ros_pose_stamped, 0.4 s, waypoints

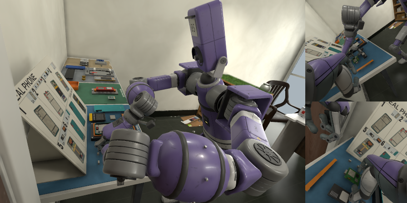R 565 121 3, 2 1 -100, 100 1 2, 27, tips 16 18 107, 16 75 108, 7 43 74, -10 40 66. L 570 270 57, 0 -4 -100, 0 100 -4, 3, tips 17 -34 106, 18 -60 108, 6 -43 74, -10 -40 66. Base. Camera 643 568 442, -38 -82 -42, -93 34 17
right_pose: {position: {x: 0.5649, y: 0.1212, z: 0.0034}, orientation: {x: 0.704, y: 0.710, z: 0.010, w: 0.006}}
right_gripper: {position: 0.0268}
right_thumb: {thumb_x: 0.0157, thumb_y: 0.0177, thumb_z: 0.1066}
right_index: {index_x: 0.0162, index_y: 0.0755, index_z: 0.1077}
right_middle: {middle_x: 0.0066, middle_y: 0.0435, middle_z: 0.0743}
right_ring: {ring_x: -0.0098, ring_y: 0.0401, ring_z: 0.0665}
left_pose: {position: {x: 0.5699, y: 0.2695, z: 0.0570}, orientation: {x: -0.001, y: 1.000, z: -0.019, w: 0.000}}
left_gripper: {position: 0.0030}
left_thumb: {thumb_x: 0.0175, thumb_y: -0.0340, thumb_z: 0.1061}
left_index: {index_x: 0.0182, index_y: -0.0604, index_z: 0.1081}
left_middle: {middle_x: 0.0061, middle_y: -0.0434, middle_z: 0.0739}
left_ring: {ring_x: -0.0097, ring_y: -0.0401, ring_z: 0.0657}
base: {forward: 0.0000, left: 0.0000, turn_left: 0.000}

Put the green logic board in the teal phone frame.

right_pose: {position: {x: 0.5648, y: 0.1214, z: 0.0034}, orientation: {x: 0.704, y: 0.710, z: 0.010, w: 0.006}}
right_gripper: {position: 0.0196}
right_thumb: {thumb_x: 0.0167, thumb_y: 0.0227, thumb_z: 0.1066}
right_index: {index_x: 0.0172, index_y: 0.0702, index_z: 0.1077}
right_middle: {middle_x: 0.0064, middle_y: 0.0435, middle_z: 0.0746}
right_ring: {ring_x: -0.0098, ring_y: 0.0401, ring_z: 0.0666}
left_pose: {position: {x: 0.5699, y: 0.2696, z: 0.0570}, orientation: {x: -0.001, y: 1.000, z: -0.019, w: 0.000}}
left_gripper: {position: 0.0033}
left_index: {index_x: 0.0179, index_y: -0.0600, index_z: 0.1080}
left_middle: {middle_x: 0.0060, middle_y: -0.0436, middle_z: 0.0741}
left_ring: {ring_x: -0.0097, ring_y: -0.0401, ring_z: 0.0652}
